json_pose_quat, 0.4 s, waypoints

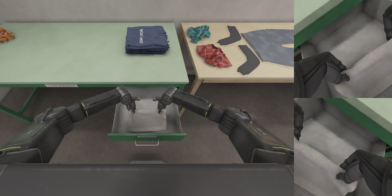R 471 -81 715, -46 17 -87, 88 0 -47, 5, tips 13 24 105, 18 42 105, 3 41 105, -10 36 100, -23 53 91. L 472 85 715, -47 -18 -87, -88 0 47, 4, tips 12 -25 106, 18 -42 106, 4 -41 105, -10 -36 101, -23 -40 92. Base. Head 0 57. Camera 124 0 1411, 54 0 -84, 0 -100 0
{"right": {"position": [0.471, -0.081, 0.715], "rotation": [0.231, -0.699, -0.668, 0.111], "gripper": 0.005, "thumb": [0.013, 0.024, 0.105], "index": [0.018, 0.042, 0.105], "middle": [0.003, 0.041, 0.105], "ring": [-0.010, 0.036, 0.100], "little": [-0.023, 0.053, 0.091]}, "left": {"position": [0.472, 0.085, 0.715], "rotation": [0.233, 0.698, -0.668, -0.111], "gripper": 0.004, "thumb": [0.012, -0.025, 0.106], "index": [0.018, -0.042, 0.106], "middle": [0.004, -0.041, 0.105], "ring": [-0.010, -0.036, 0.101], "little": [-0.023, -0.040, 0.092]}, "base": [0.000, 0.000, 0.000], "head": [0.000, 0.999]}

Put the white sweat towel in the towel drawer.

{"right": {"position": [0.487, -0.081, 0.706], "rotation": [0.230, -0.699, -0.668, 0.111], "gripper": 0.000, "thumb": [0.018, 0.067, 0.082], "index": [0.015, 0.018, 0.092], "middle": [0.005, 0.030, 0.099], "ring": [-0.009, 0.035, 0.100], "little": [-0.022, 0.053, 0.091]}, "left": {"position": [0.488, 0.085, 0.706], "rotation": [0.232, 0.698, -0.668, -0.111], "gripper": 0.000, "thumb": [0.019, -0.069, 0.081], "index": [0.015, -0.019, 0.093], "middle": [0.004, -0.030, 0.099], "ring": [-0.009, -0.034, 0.100], "little": [-0.023, -0.041, 0.092]}}
